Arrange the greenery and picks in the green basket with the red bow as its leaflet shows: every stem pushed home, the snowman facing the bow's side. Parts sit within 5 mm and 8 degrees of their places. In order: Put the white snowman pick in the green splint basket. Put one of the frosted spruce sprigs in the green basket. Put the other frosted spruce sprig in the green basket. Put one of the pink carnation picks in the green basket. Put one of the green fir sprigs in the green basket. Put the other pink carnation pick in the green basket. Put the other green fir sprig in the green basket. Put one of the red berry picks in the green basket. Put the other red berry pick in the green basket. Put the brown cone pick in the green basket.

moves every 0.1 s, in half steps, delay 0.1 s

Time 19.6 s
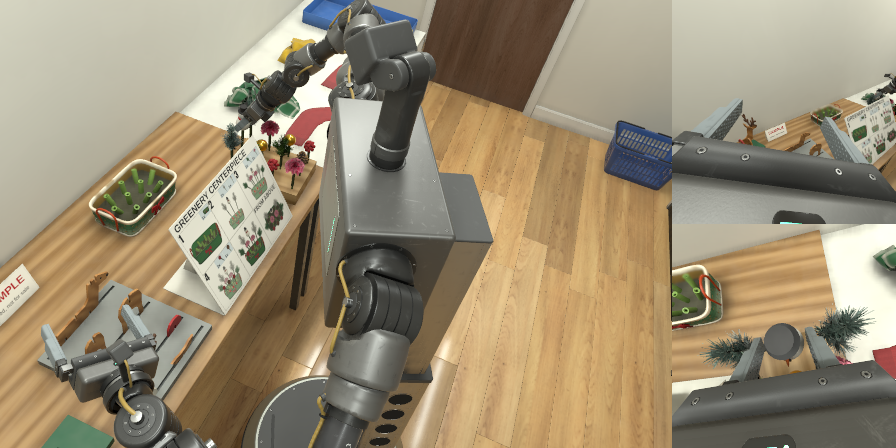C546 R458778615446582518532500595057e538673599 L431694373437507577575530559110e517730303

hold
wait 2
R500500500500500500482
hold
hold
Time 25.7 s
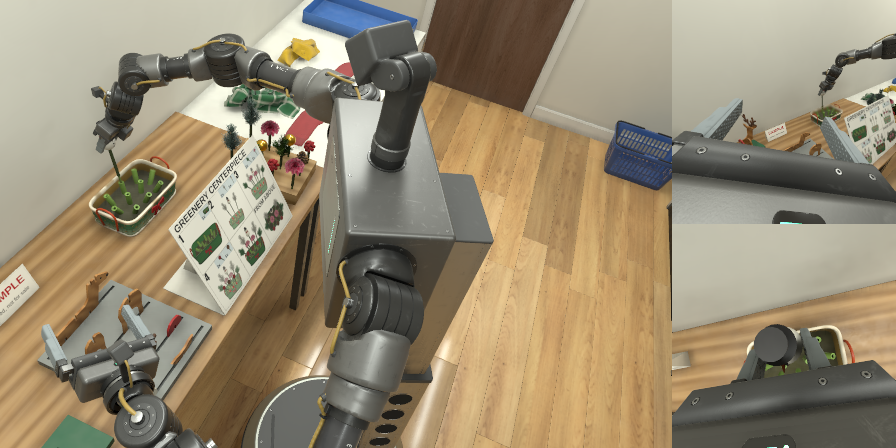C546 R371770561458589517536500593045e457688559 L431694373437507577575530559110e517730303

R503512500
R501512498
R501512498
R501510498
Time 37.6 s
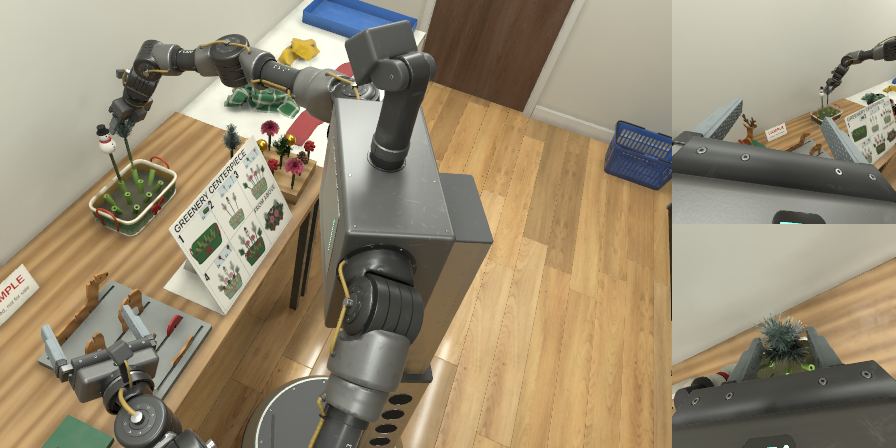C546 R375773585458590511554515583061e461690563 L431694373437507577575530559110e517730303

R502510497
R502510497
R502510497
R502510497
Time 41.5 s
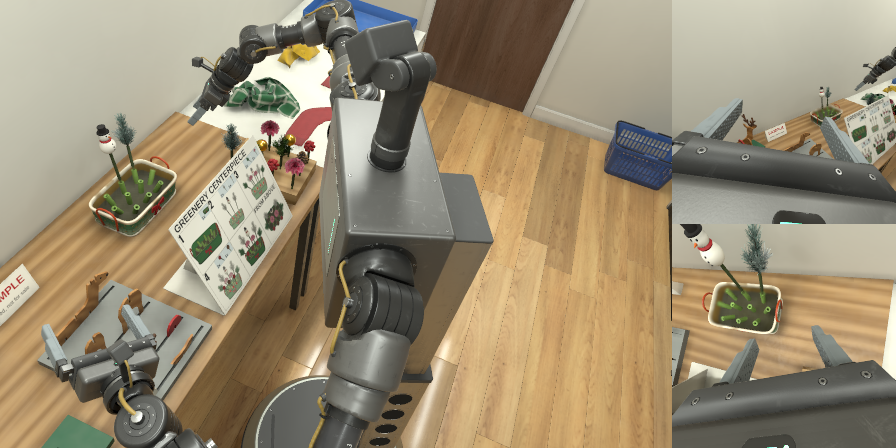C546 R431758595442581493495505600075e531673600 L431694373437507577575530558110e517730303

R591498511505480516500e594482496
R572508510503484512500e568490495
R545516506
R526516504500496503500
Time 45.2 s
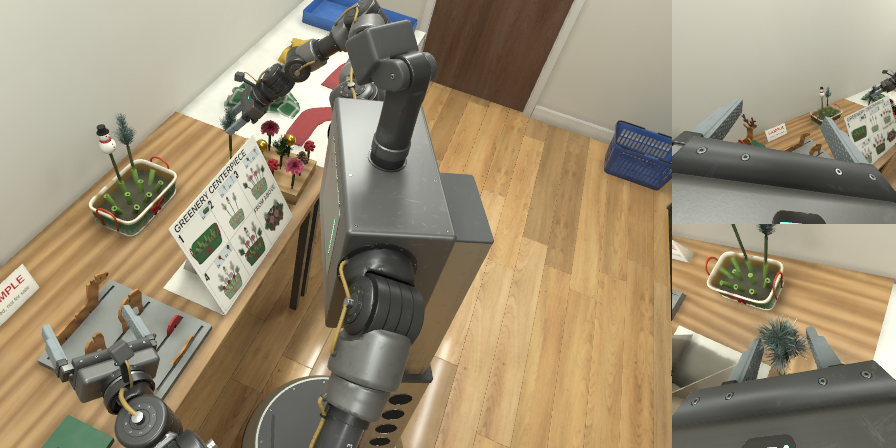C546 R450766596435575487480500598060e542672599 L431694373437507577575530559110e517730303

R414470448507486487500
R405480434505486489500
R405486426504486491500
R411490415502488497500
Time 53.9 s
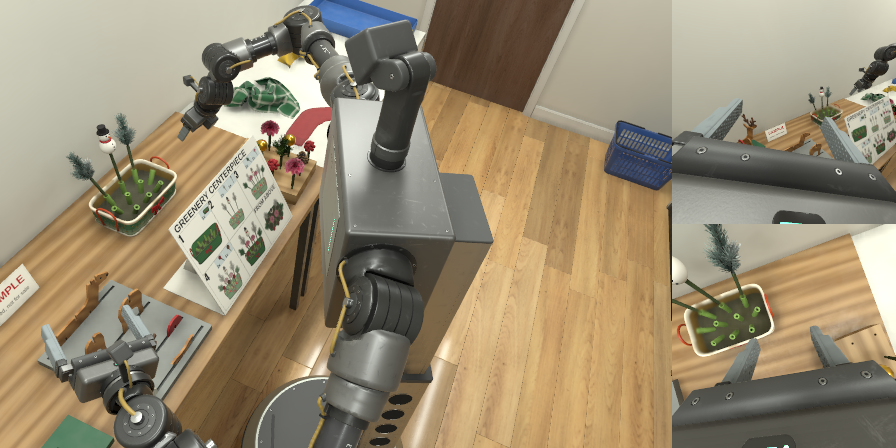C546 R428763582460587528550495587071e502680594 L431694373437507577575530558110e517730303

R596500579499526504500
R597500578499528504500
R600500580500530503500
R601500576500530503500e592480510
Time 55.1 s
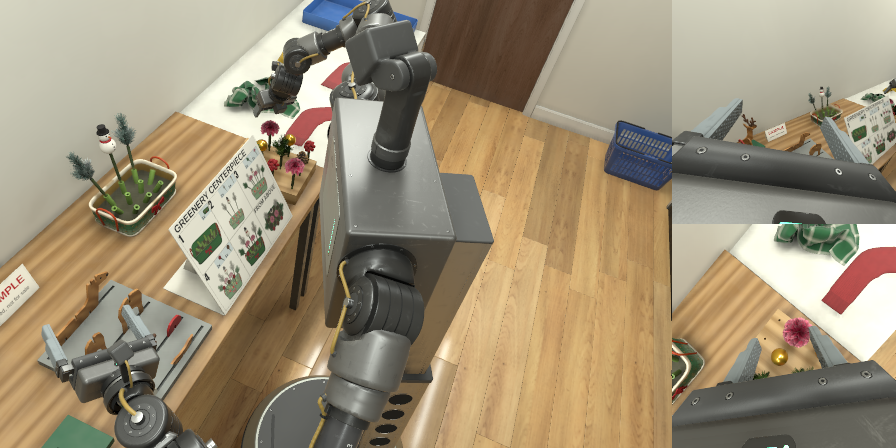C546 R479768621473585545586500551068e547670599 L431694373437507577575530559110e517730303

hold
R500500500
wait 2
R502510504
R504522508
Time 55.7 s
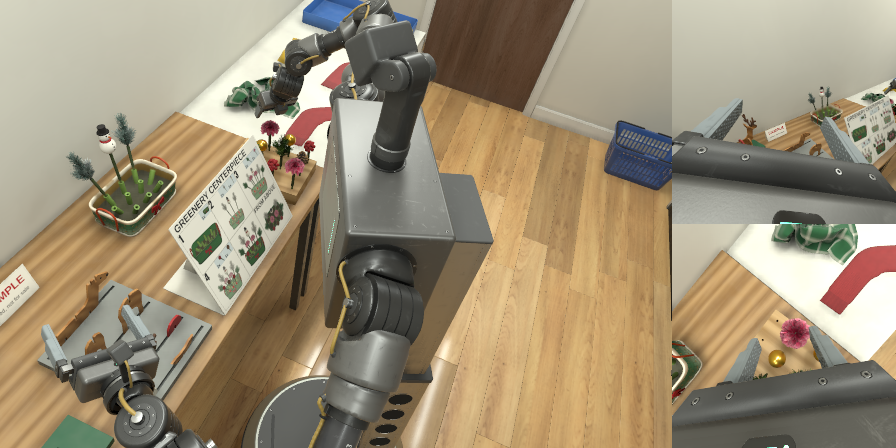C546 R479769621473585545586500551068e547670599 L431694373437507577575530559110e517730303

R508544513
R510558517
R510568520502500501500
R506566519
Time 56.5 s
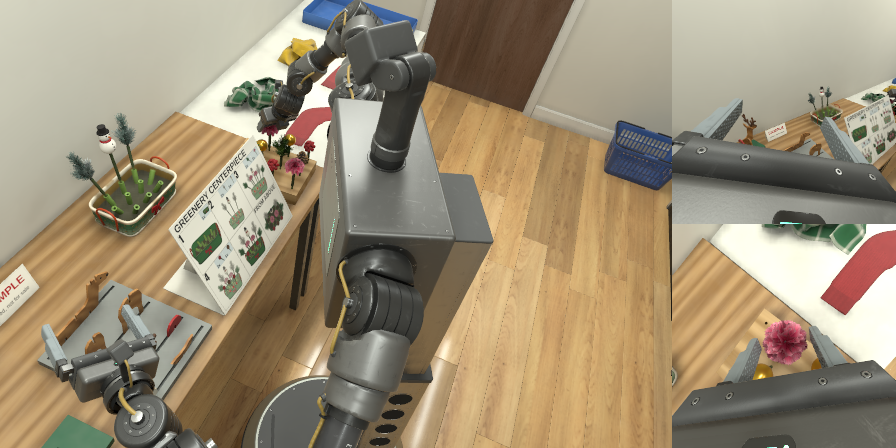C546 R481789627473585546586500551068e534676600 L431694373437507577575530559110e517730303

R500512503
hold
hold
R500498500500500500481
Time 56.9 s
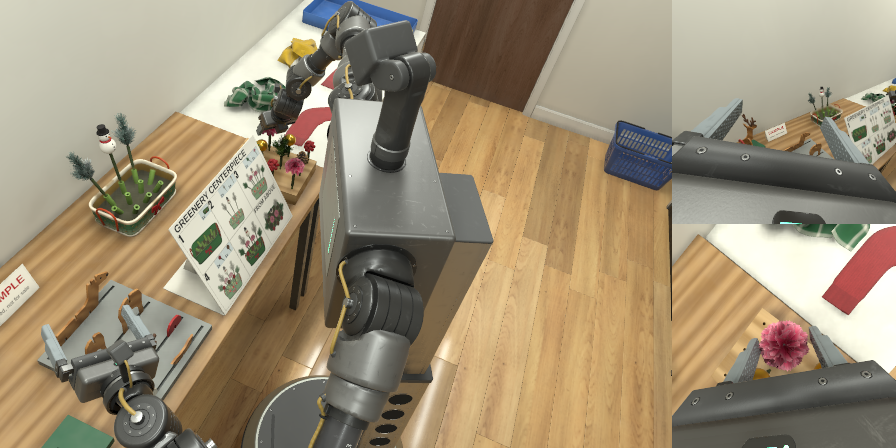C546 R480791628473585546586500551068e532676600 L431694373437507577575530559110e517730303

hold
hold
hold
hold
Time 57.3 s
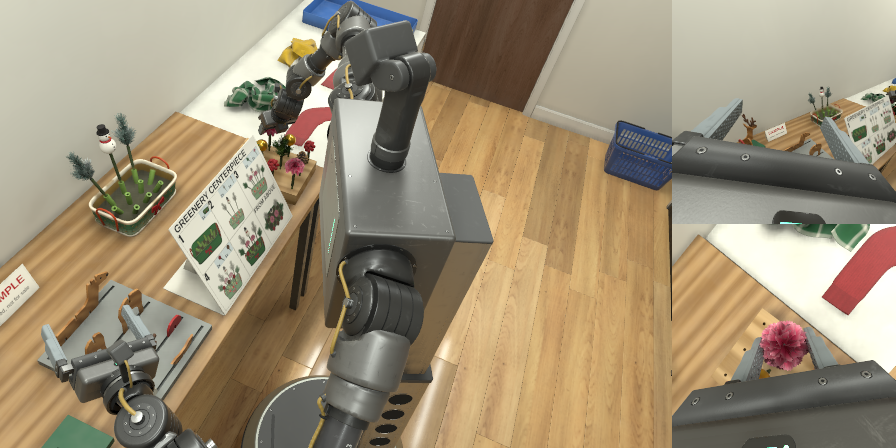C546 R480791628473585546586500551054e533676600 L431694373437507577575530559110e517730303

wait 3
R500488500
R500474500
R500458500
R501450498
R501444498
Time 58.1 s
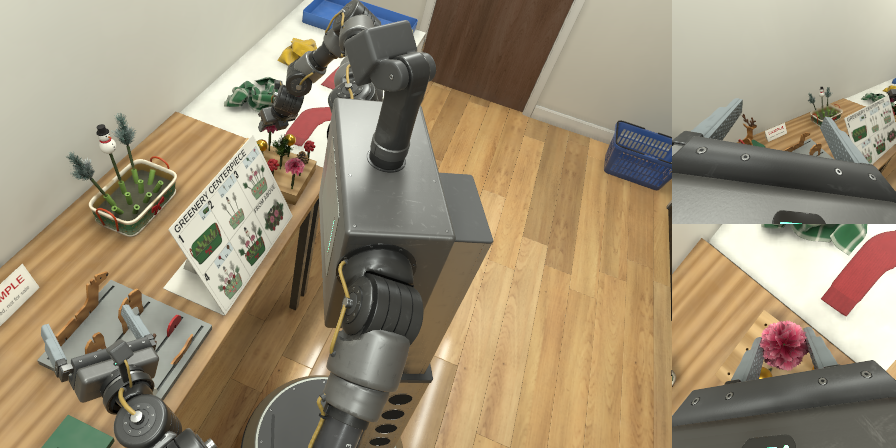C546 R480787628473585546586500551054e536675600 L431694373437507577575530559110e517730303

R497446498
R478452486502496501500
R456458476502490501500
R433466459504484501500
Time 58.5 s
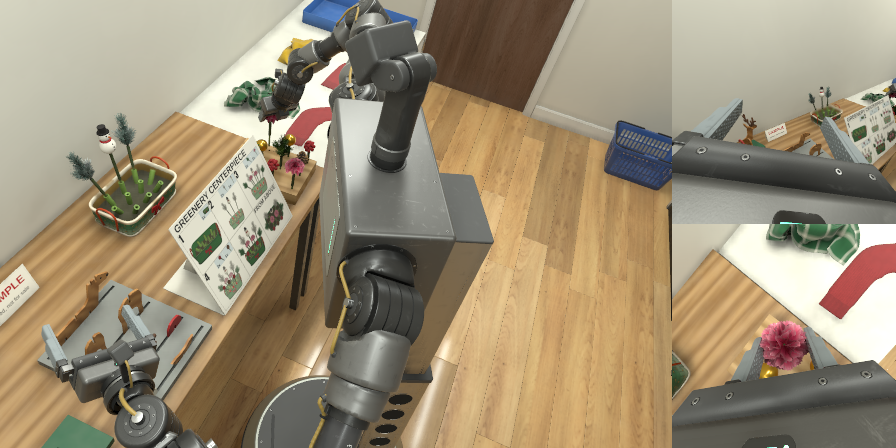C546 R478775626471584546585500553054e543671599 L431694373437507577575530559110e517730303

R417474447506482499500
R404480438507478500500
R399484434506478502500
R399486432506478502500
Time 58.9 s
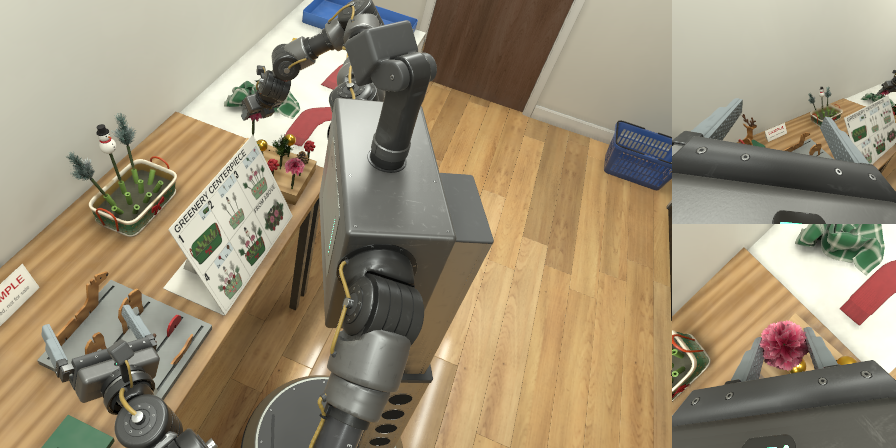C546 R465771618467583545579498561054e536673600 L431694373437507577575530559110e517730303

R400488430506478502500
R400490427504478501500
R401490426504478501500
R402490424503480500500e410518481
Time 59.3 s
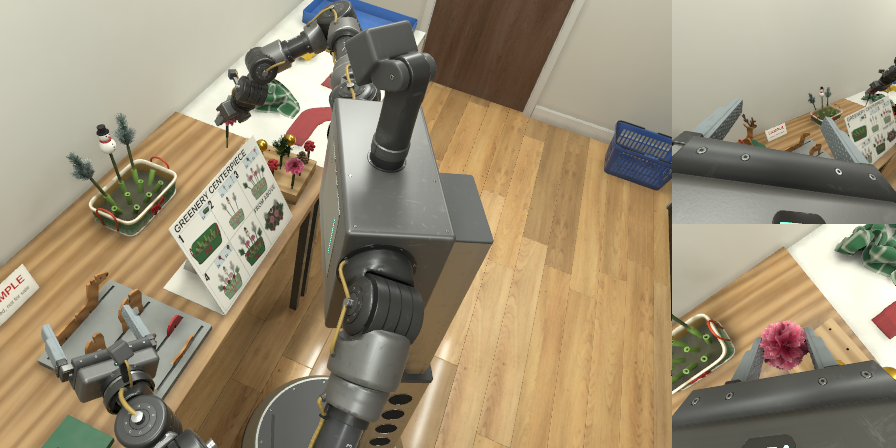C546 R443768603459581542568496574054e518678598 L431694373437507577575530559110e517730303

R405492424503480500500
R406492422503482500500
R411494421502482497500
R411492418502482497500
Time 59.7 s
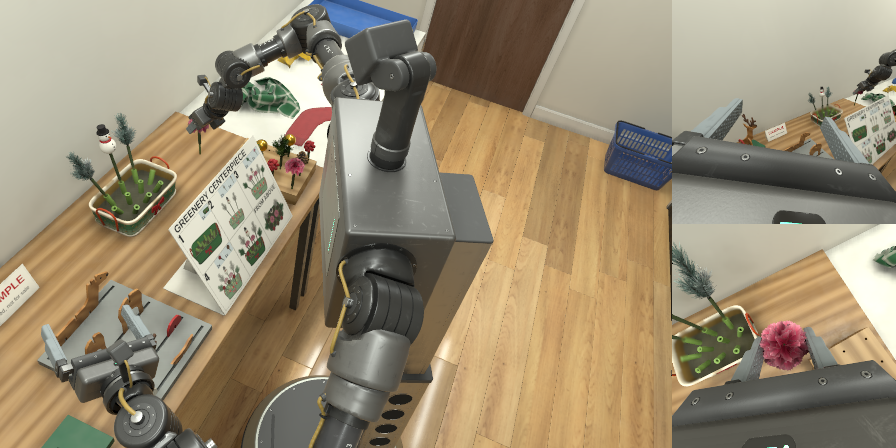C546 R427767590454580538559495581054e505681595 L431694373437507577575530559110e517730303

R412494417501482496500
R413496415501482496500e409508452
R413496415501482496500e410502447
R415496413501482496500
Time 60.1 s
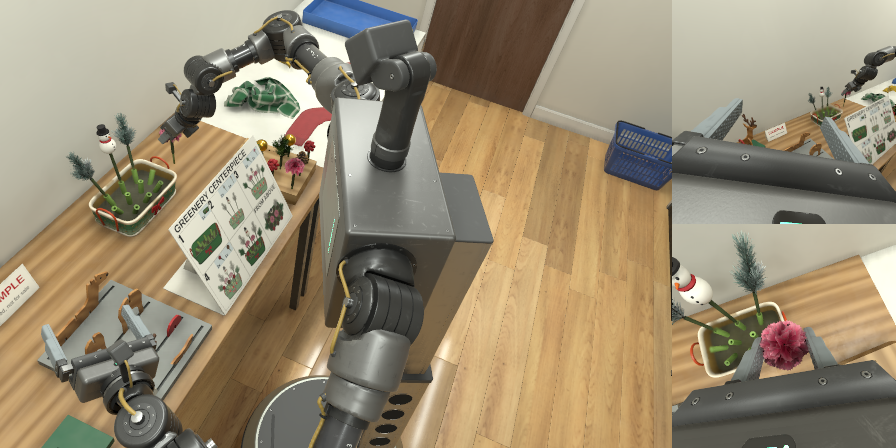C546 R410766574452581533548493587054e487683587 L431694373437507577575530559110e517730303

R416498412501482496500
R419504414500482493500
R422508416500482493500
R432514426499484494500
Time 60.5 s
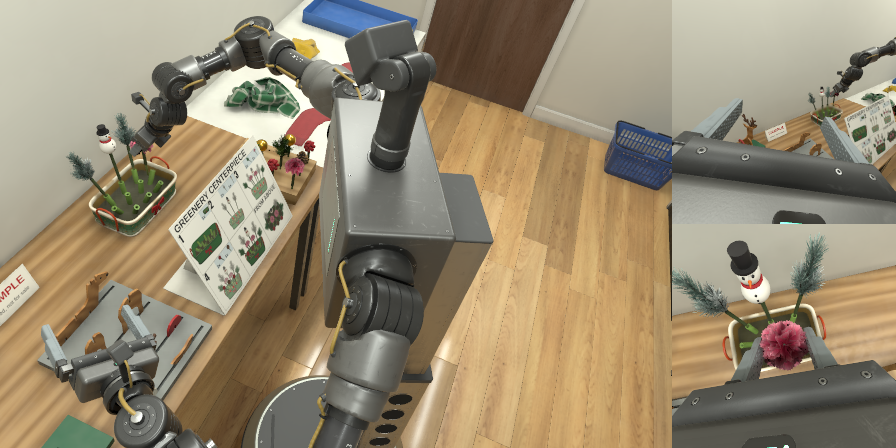C546 R394766558452583528537491592054e471684575 L431694373437507577575530559110e517730303

R446520441500488497500
R467524464501492498500
R484522481
R496512495500498500500
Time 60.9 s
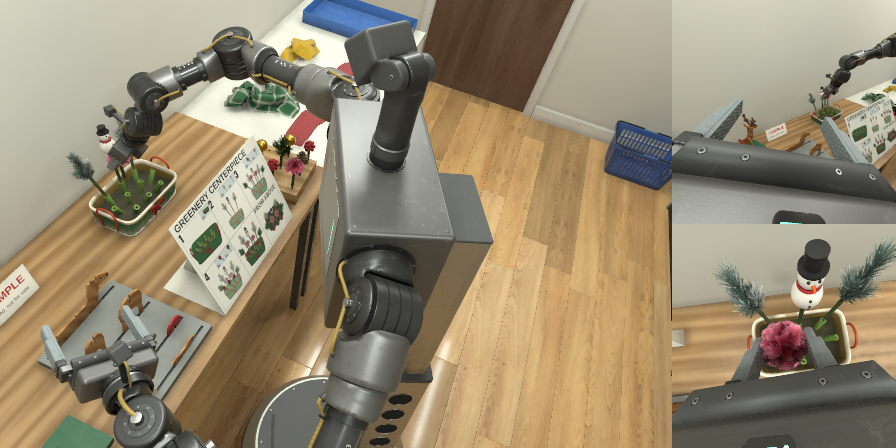C546 R382769546452585524529489595054e461687564 L431694373437507577575530559110e517730303

hold
hold
R500500500
hold
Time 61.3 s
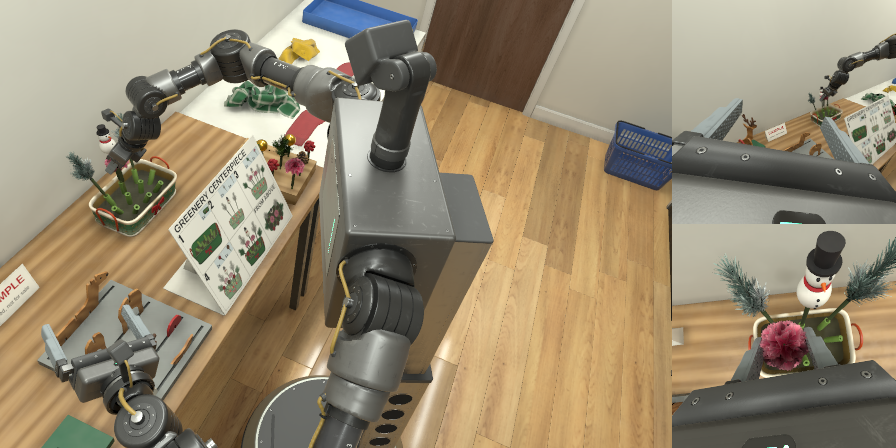C546 R382771545452585523528490595054e461688563 L431694373437507577575530559110e517730303

R500504500
R500506503
R502510504
R502512504
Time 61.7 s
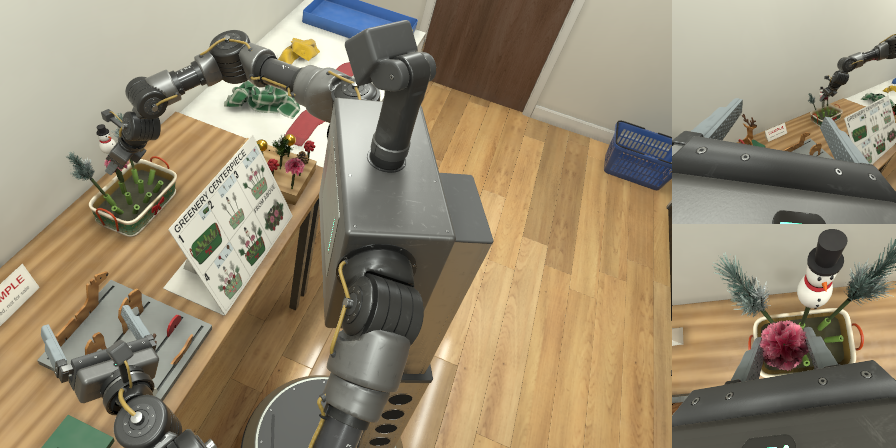C546 R382772545452585523528489595054e461688563 L431694373437507577575530559110e517730303

R502512504
R500512503
R500512500
R500512500
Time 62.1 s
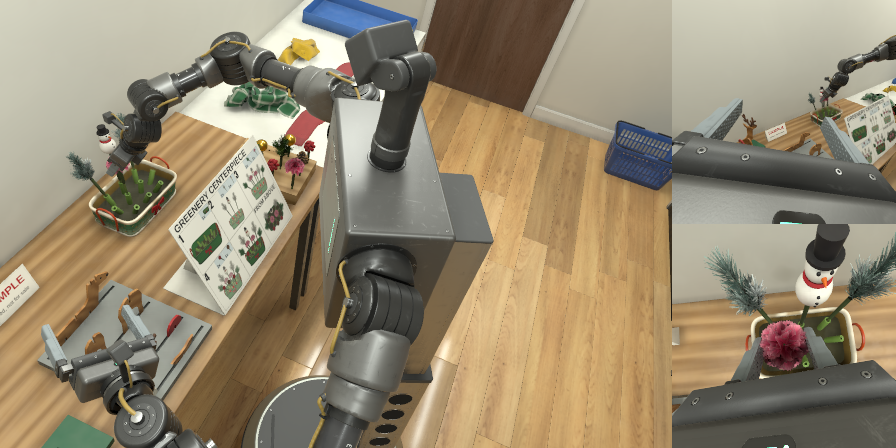C546 R382774546452585523528489595054e461689563 L431694373437507577575530559110e517730303

R502512501
R500512503
R500512503
R500512503
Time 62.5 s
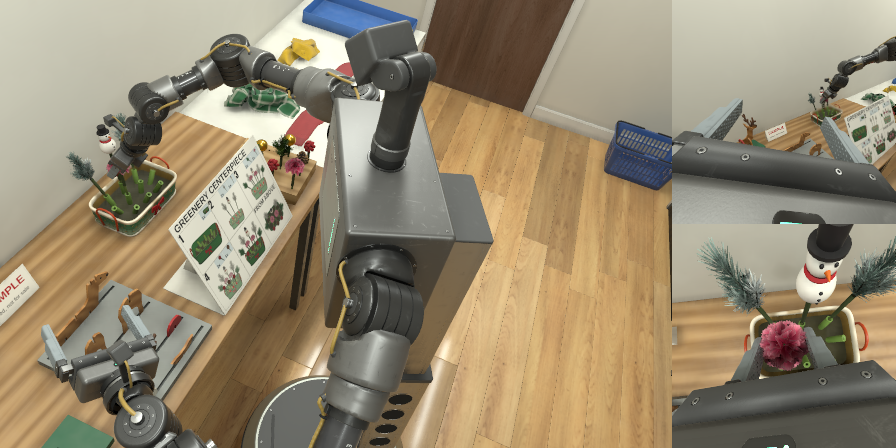C546 R382777546452585523528490595054e461691563 L431694373437507577575530559110e517730303

R502512501
R502512501
R500512503
R500512503
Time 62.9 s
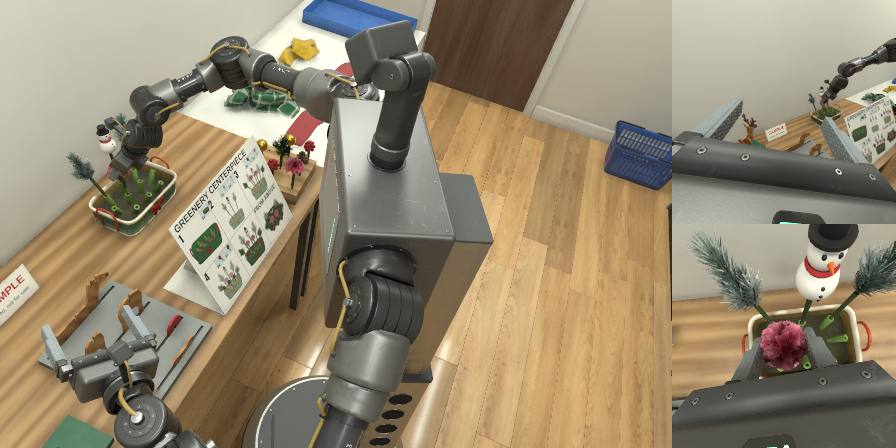C546 R382779546452585523528490595054e461692562 L431694373437507577575530559110e517730303

R500512503
R502512501
R500512503
R500514503
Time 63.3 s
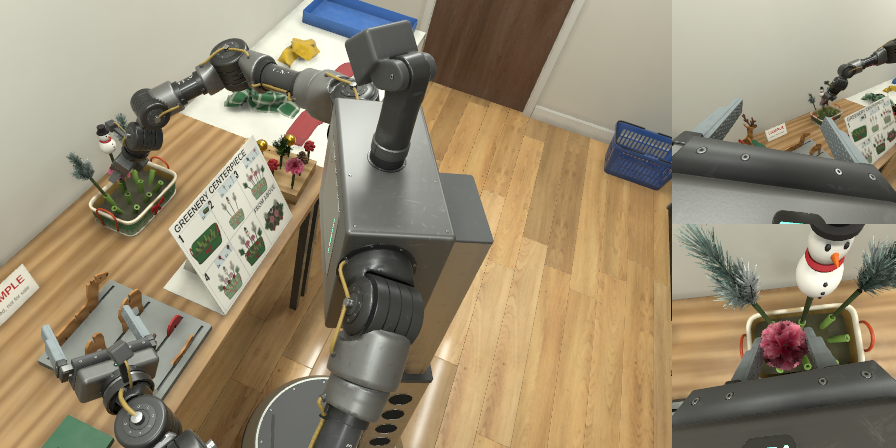C546 R382781546452585523528490595054e461693562 L431694373437507577575530559110e517730303

R500512503
R502510501
R502506501
hold
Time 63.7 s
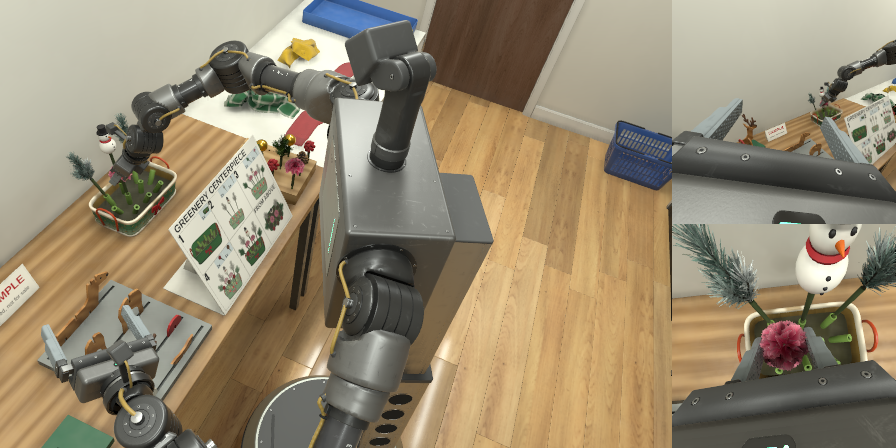C546 R382783546452585523528490595054e461694562 L431694373437507577575530559110e517730303

hold
hold
R499502502
hold
hold
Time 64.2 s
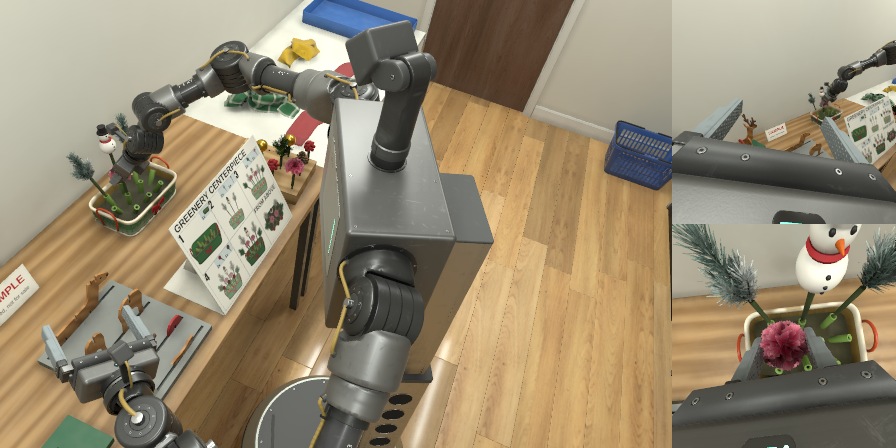C546 R382783546452585523528490595054e461694562 L431694373437507577575530559110e517730303

hold
R500500500
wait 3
R500500500500500500514
hold
hold
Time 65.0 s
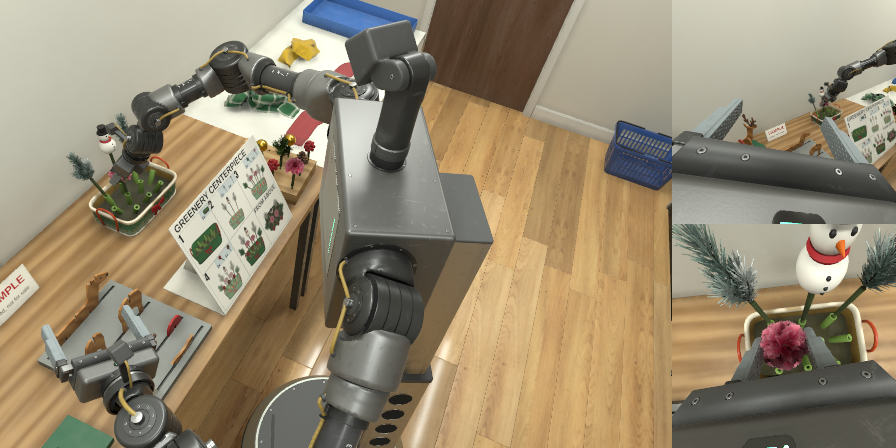C546 R382783546452585523528490595054e461694562 L431694373437507577575530559110e517730303

hold
hold
hold
R506490499
R514478498
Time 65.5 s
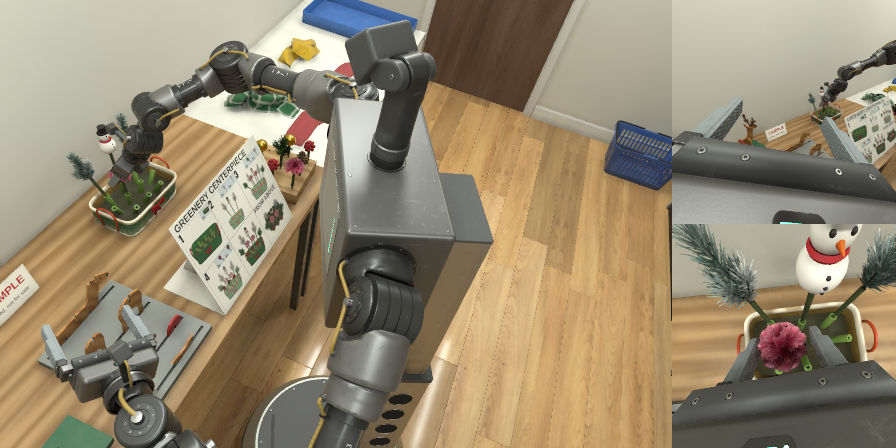C546 R382783546452585523528490595068e461694562 L431694373437507577575530559110e517730303

R530458502500502500500
R547444507500504500500
R570438516499508502500
R584442527499512502500
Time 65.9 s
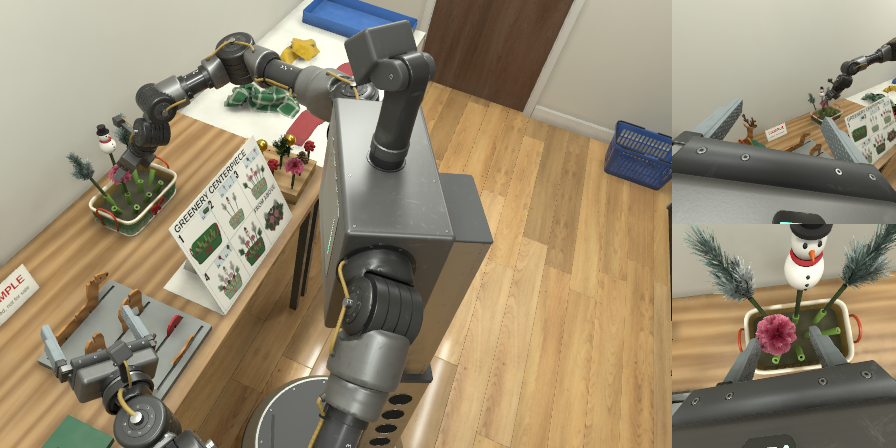C546 R390773547452584524530490595068e466689569 L431694373437507577575530559110e517730303

R595450539500514503500
R598456549499516504500
R601464556499516504500
R601468558499518504500
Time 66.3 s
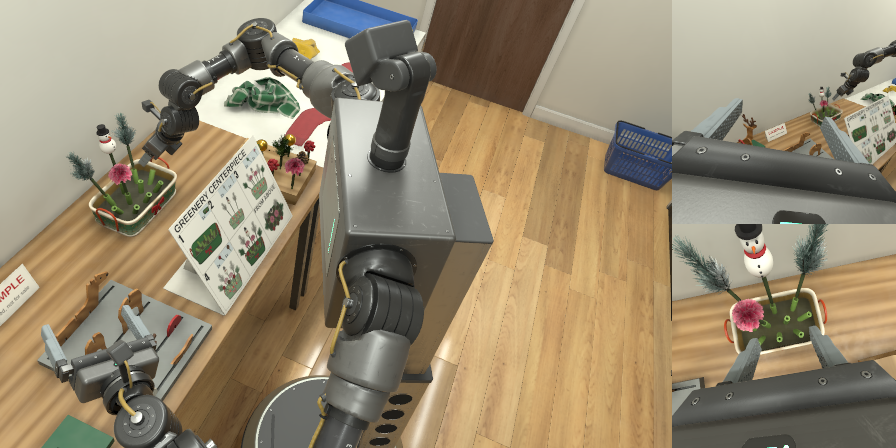C546 R407765554452583528538491592068e475685578 L431694373437507577575530558110e517730303

R599468562499518504500
R595468566499518504503
R593470570502520504500
R593472572502520504500
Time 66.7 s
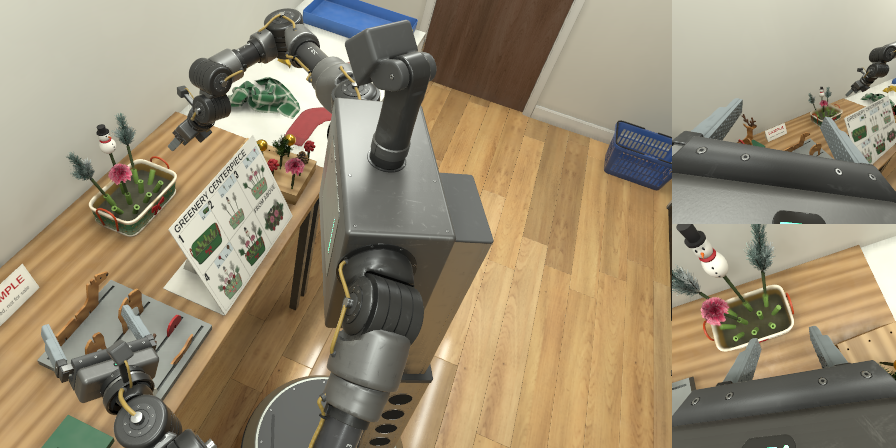C546 R427758568453581534550493586071e494681591 L431694373437507577575530558110e517730303

R593474572501520506500
R595474574501520506500
R594476571501520506500
R597480568499520504500
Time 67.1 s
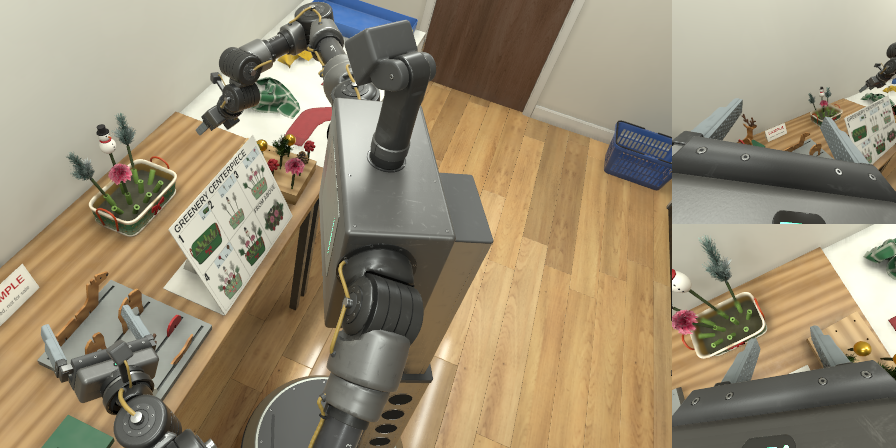C546 R445753582455579541562495579071e514677597 L431694373437507577575530558110e517730303

R600488563499520504500
R604496558500520503500e617488508
R610504550499518502500e625488502
R609512540496516502500e631490493
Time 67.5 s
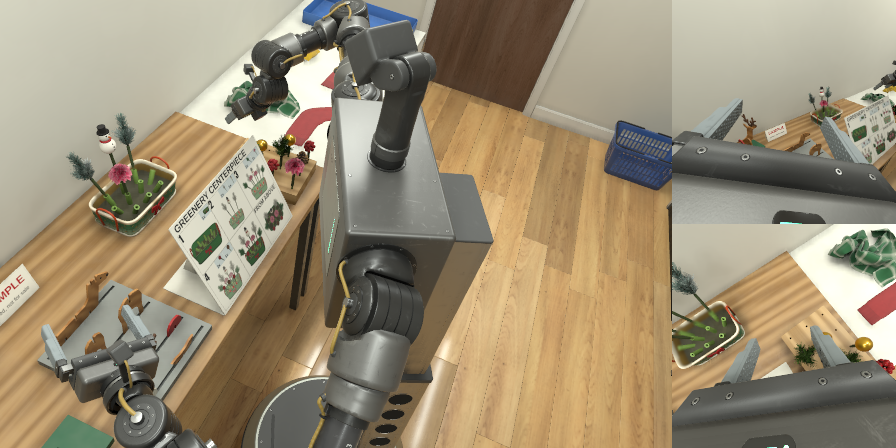C546 R462752592458578546570496571071e531674600 L431694373437507577575530558110e517730303

R613524532496514499500e630486488
R610534525494512498500e631496476
R600548518494512498500e620510471
R590562519494510498500e609526465
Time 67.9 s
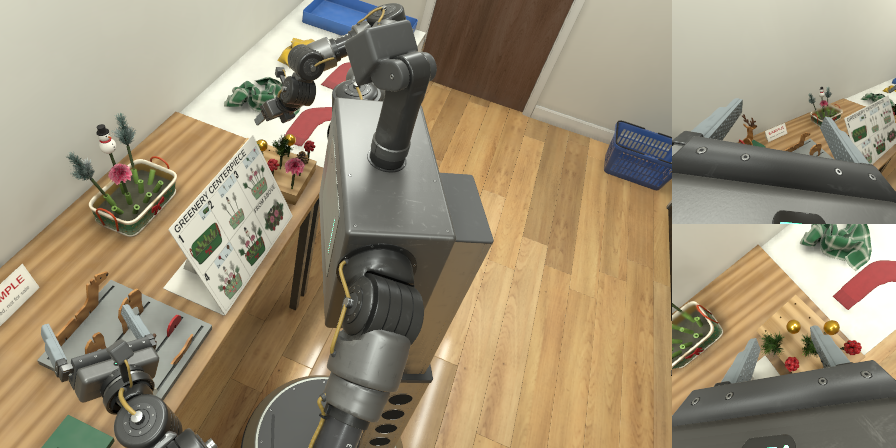C546 R486758598463580547577498563071e561673596 L431694373437507577575530558110e517730303

R564568517494506498500
R538568515496504499500
R515552511
R503534507
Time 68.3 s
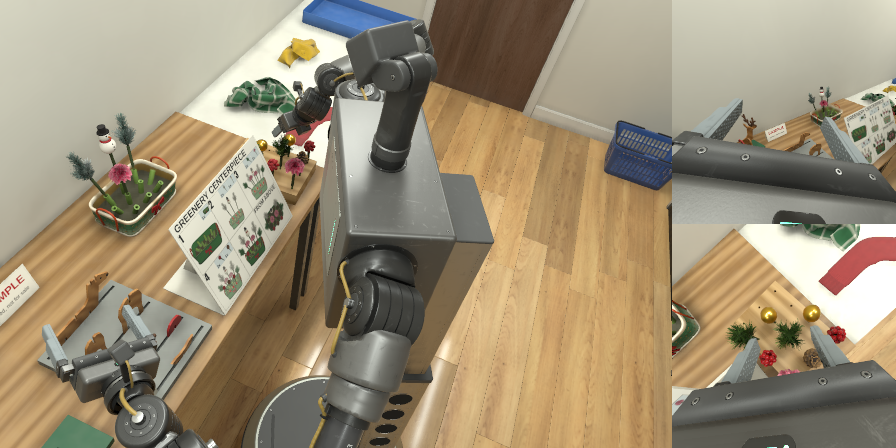C546 R495771601465582546580500561071e572680591 L431694373437507577575530559110e517730303

R499514504
hold
R500500500
hold
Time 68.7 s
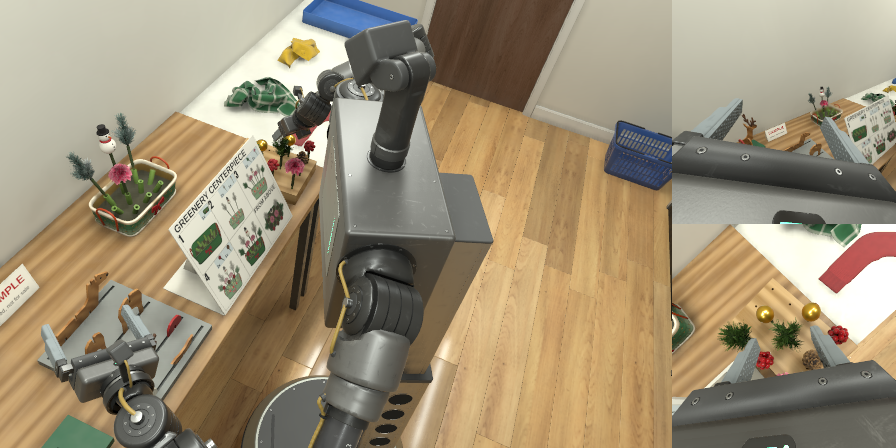C546 R495772601465582546580500561071e572681591 L431694373437507577575530559110e517730303

hold
R496512502
R494526505e496522499
R492548511e488536499
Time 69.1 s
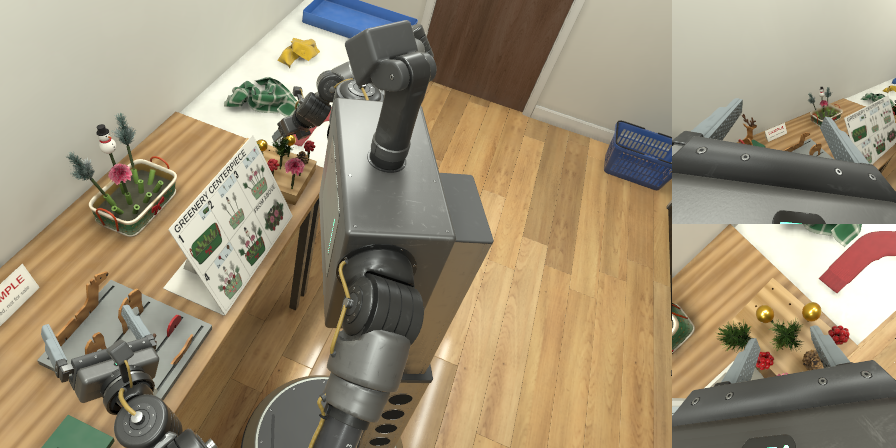C546 R494775602465582546580500561071e571683591 L431694373437507577575530559110e517730303

R489562515498498499500e486544499
R489560515e482538502
R491542516500500500500e518568478
R493534510e551606450
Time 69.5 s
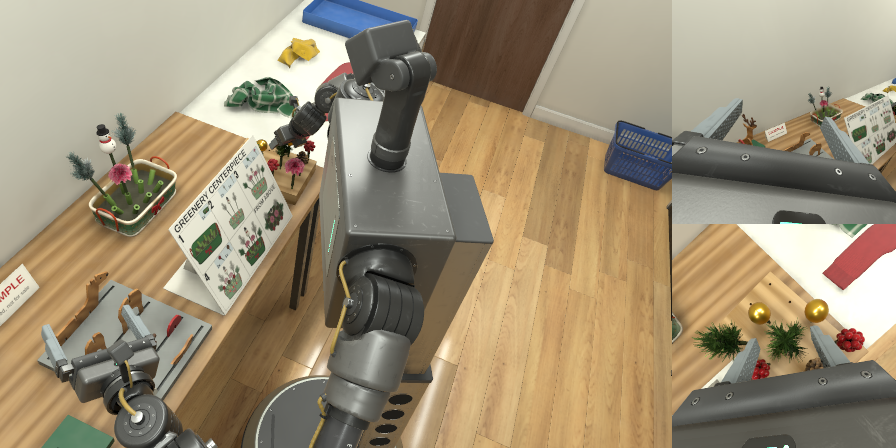C546 R493784604466582545579499561071e569689591 L431694373437507577575530559110e517730303

R496530502499500502500e553606444
R497522498e527568463
R499512502
hold
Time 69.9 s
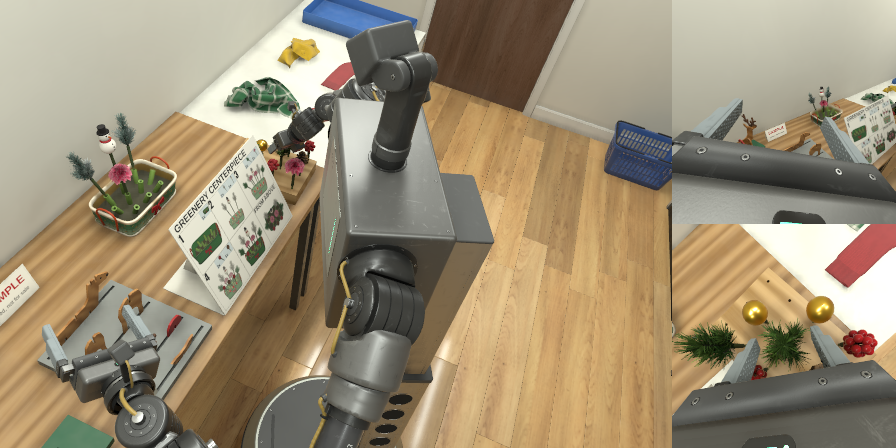C546 R492790605465582545579500561071e577707583 L431694373437507577575530559110e517730303

hold
R500500500500500500482
hold
hold
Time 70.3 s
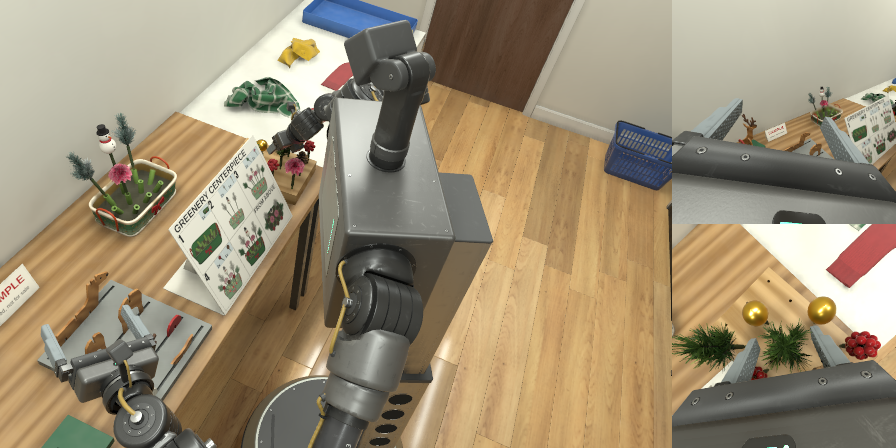C546 R491790605465582545579500561062e577707583 L431694373437507577575530559110e517730303

hold
hold
hold
hold
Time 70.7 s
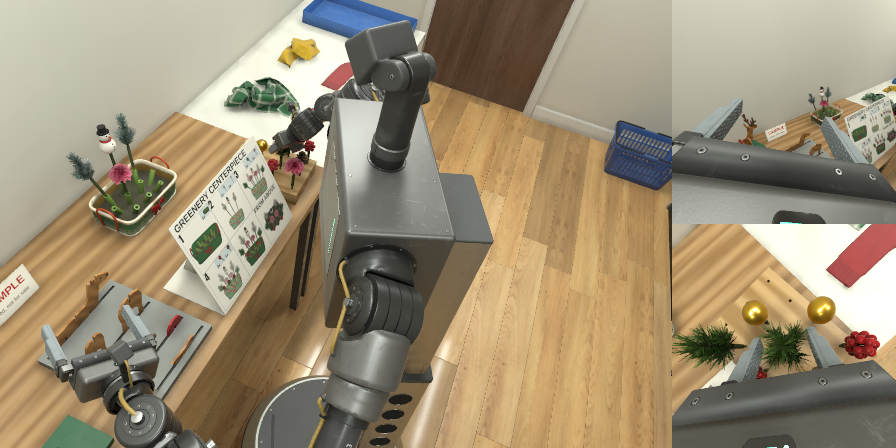C546 R491790605465582545579500561061e577707583 L431694373437507577575530559110e517730303

R500500500500500500504
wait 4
R500486500
R500474500
R500458500
R501450498
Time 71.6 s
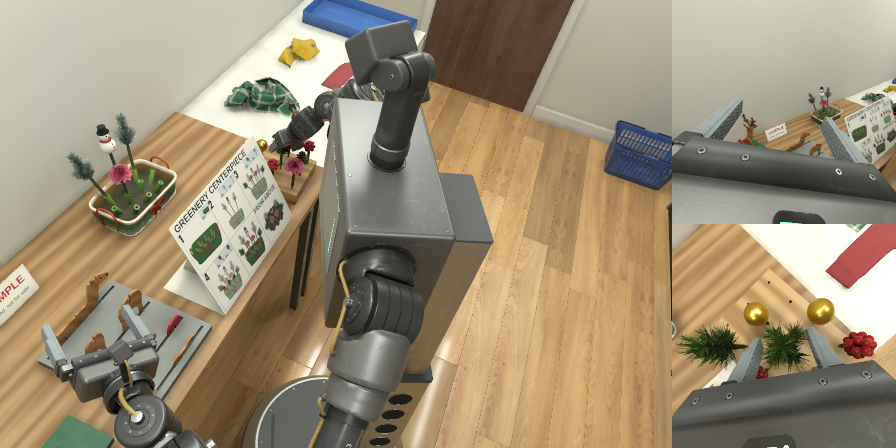C546 R491788606465582545579500561061e577705584 L431694373437507577575530559110e517730303

R500444500e498462513
R500442500e493462513
R493436500e489456519
R484426498503496500500e478448524
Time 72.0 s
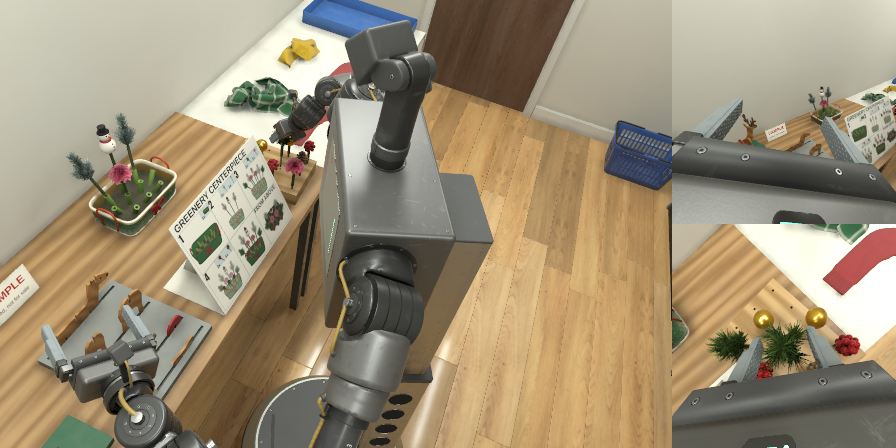C546 R492776605465582545579500561061e576695587 L431694373437507577575530559110e517730303

R467416498506490499500e464444529
R451410496507486497500e444442533
R430410491510480497500e427450536
R416418486512476497500
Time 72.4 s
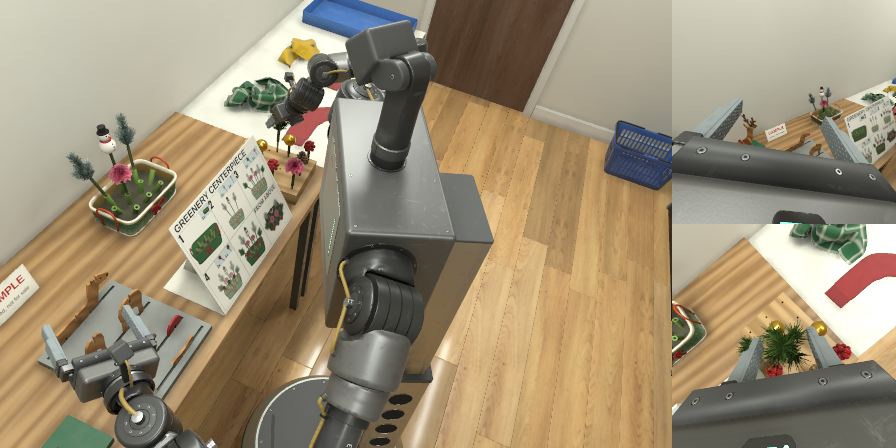C546 R485760605462581545575498567061e567685593 L431694373437507577575530559110e517730303

R403428477512472497500
R398438470512470497500
R395452461511468495500
R394462453512466494500
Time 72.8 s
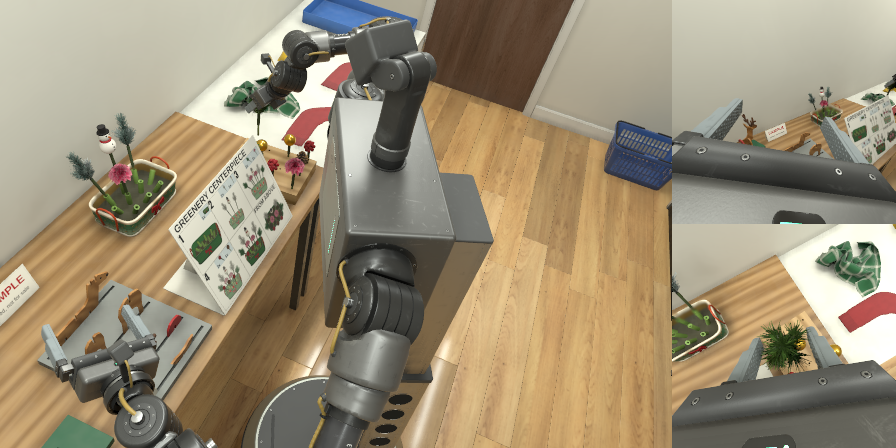C546 R467746600456578544561490579061e548679598 L431694373437507577575530559110e517730303

R396472442512466494500
R399482432511466495500
R406492425509470494500
R409500417507470493500
